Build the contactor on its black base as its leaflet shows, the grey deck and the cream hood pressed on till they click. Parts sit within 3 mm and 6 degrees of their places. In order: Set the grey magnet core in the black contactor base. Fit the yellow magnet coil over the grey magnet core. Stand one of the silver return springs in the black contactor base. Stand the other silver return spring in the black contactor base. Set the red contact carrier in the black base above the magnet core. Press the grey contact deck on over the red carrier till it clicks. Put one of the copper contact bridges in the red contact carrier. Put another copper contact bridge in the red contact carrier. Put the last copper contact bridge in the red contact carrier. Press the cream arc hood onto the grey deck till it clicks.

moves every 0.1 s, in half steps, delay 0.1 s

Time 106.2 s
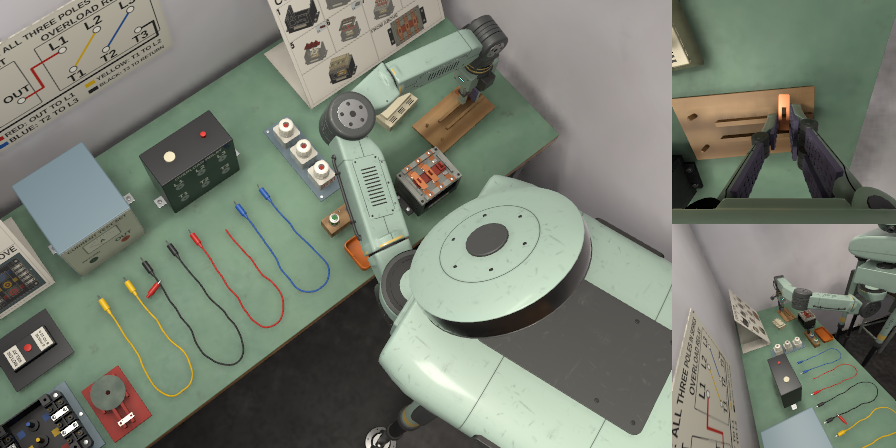C570 R585895476502600502578497562014e511825421

R500500500500500500495
hold
hold
R500474500
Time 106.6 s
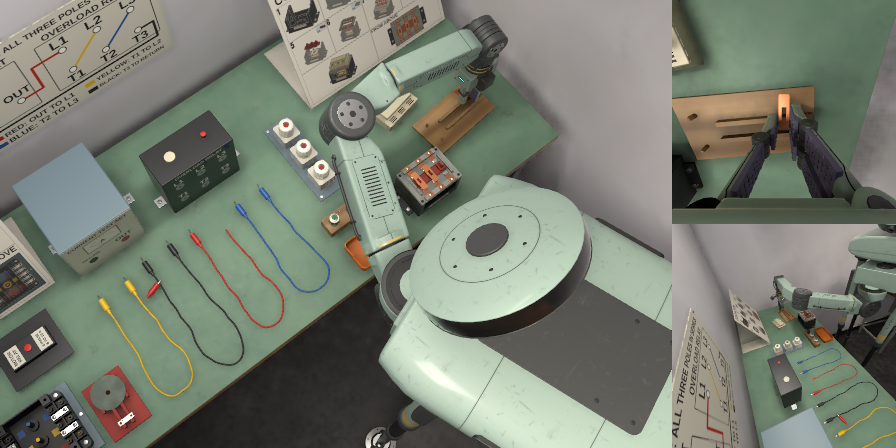C570 R585895476502600502578497562014e511825421

R500446498
R499420496
R495412491
R489416470504500503500
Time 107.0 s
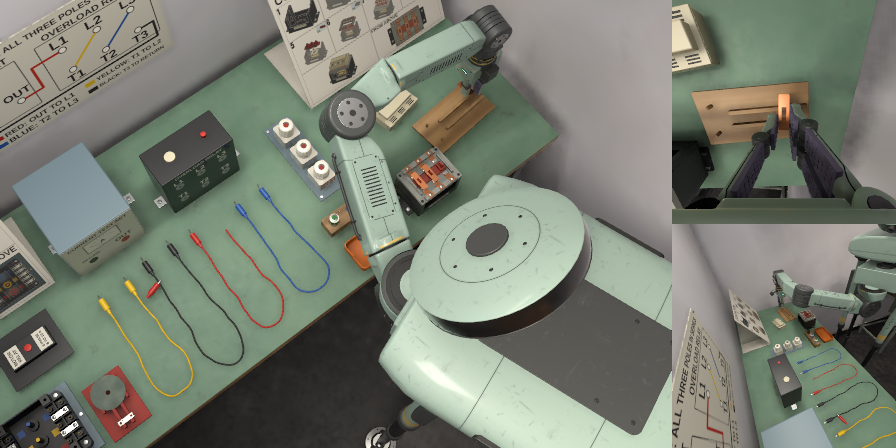C570 R585883475503600503578496562014e511821420

R482430442505500507500e466470476
R471456410508500510500e446484470
R462478390510500512500e434500468
R458488377512500514500e435500464
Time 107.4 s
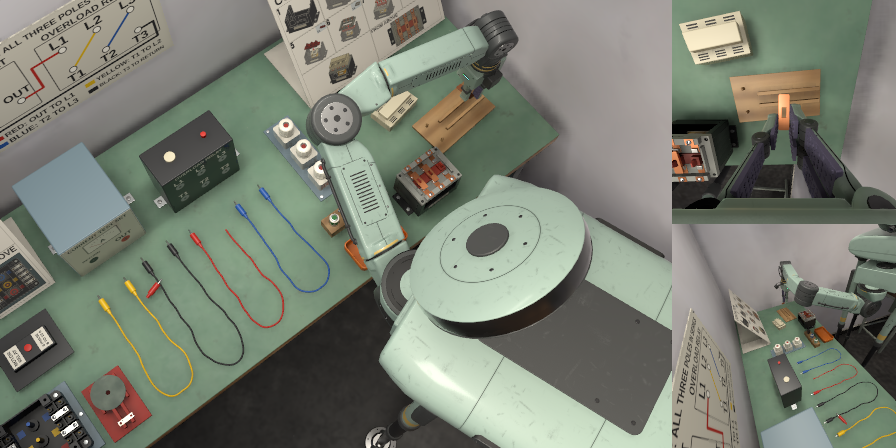C570 R580871462498600508578496562014e504814414

R457490373512500514500e444486460
R460492379510500514500e457470456
R463492386508500514500e465464457
R468496401506500511500e475484471
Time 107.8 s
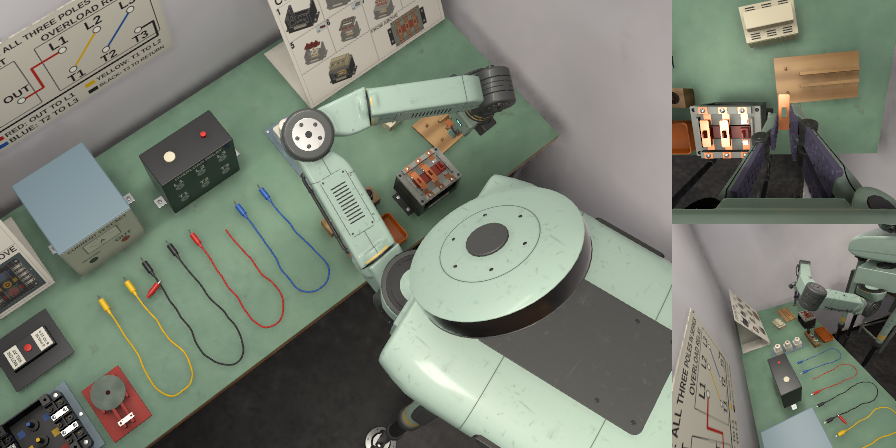C570 R572869437489598518579498561014e492810406

R475502421505500509500e481514493
R483514444503500507500e487524504
R490522466
R494522485502498502500
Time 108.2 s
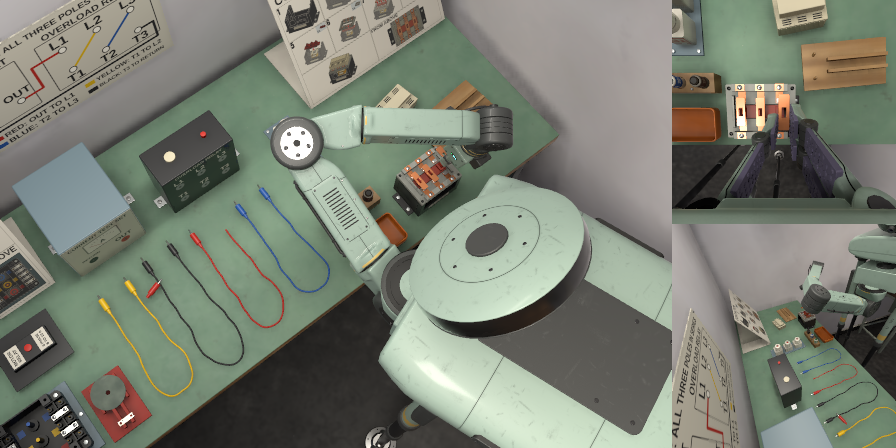C570 R568870422483596522579500561014e488811402

R498518498
R500512502500500500500
hold
hold
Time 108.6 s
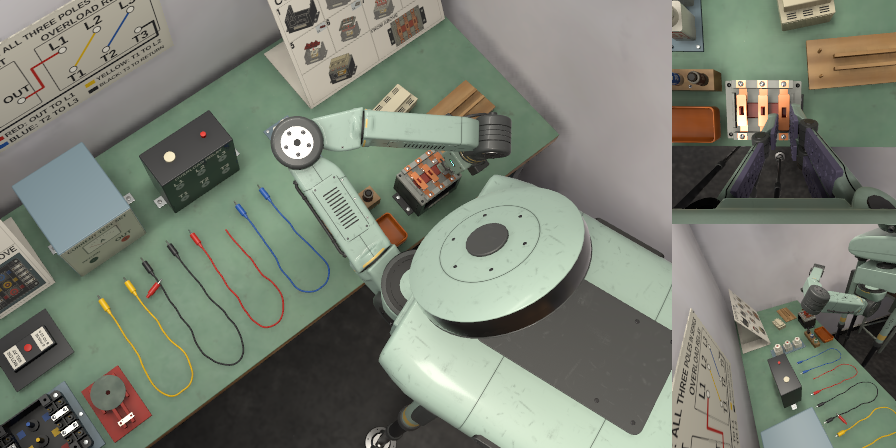C570 R567873421483596522579500562014e488811402

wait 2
R500510500
R500520498
R500524498498498500500
R500520500
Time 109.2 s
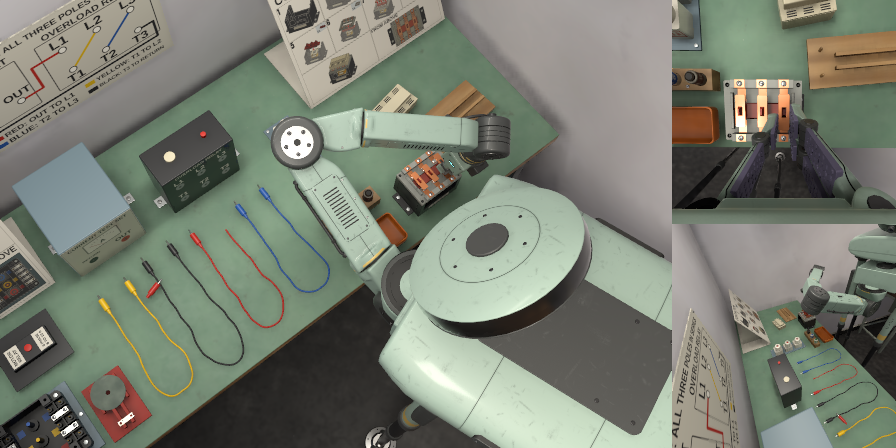C570 R567875421483596522579500562014e488812403

R500512500
R500504500
hold
hold
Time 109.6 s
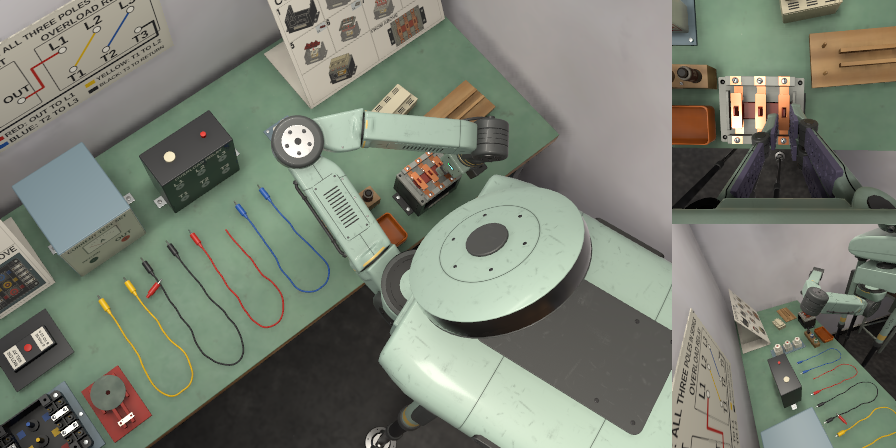C570 R567878421483596521578500562014e488813403

R500500500500500500510
R500500500500500500505
hold
hold
